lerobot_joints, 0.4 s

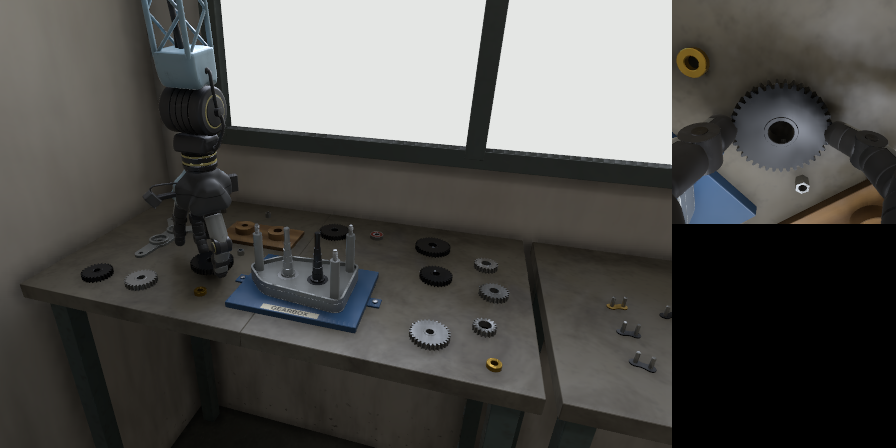R joints -50 75 -1 99 18 5 -53, 441 443 33, 0 1 -100, 9 100 1, 68, tips 0 -49 176, 30 98 175, 0 43 178, -30 98 175. Torso joints 837. Camera 147 -300 463, 57 70 -43, 78 -63 1
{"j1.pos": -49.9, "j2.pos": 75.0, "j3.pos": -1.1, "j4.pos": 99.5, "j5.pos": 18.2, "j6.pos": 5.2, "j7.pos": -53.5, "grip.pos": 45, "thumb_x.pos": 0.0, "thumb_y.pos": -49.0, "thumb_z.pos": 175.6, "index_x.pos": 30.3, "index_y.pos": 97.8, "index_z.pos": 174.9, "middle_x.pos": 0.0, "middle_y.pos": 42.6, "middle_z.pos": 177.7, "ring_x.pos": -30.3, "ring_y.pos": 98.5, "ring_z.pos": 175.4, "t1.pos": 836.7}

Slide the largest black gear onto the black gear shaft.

{"j1.pos": -49.7, "j2.pos": 71.8, "j3.pos": -1.3, "j4.pos": 102.2, "j5.pos": 18.5, "j6.pos": 5.7, "j7.pos": -52.7, "grip.pos": 35, "thumb_x.pos": 0.0, "thumb_y.pos": -25.1, "thumb_z.pos": 171.1, "index_x.pos": 30.3, "index_y.pos": 94.5, "index_z.pos": 175.7, "middle_x.pos": 0.0, "middle_y.pos": 7.2, "middle_z.pos": 167.4, "ring_x.pos": -30.3, "ring_y.pos": 95.9, "ring_z.pos": 175.3, "t1.pos": 836.9}
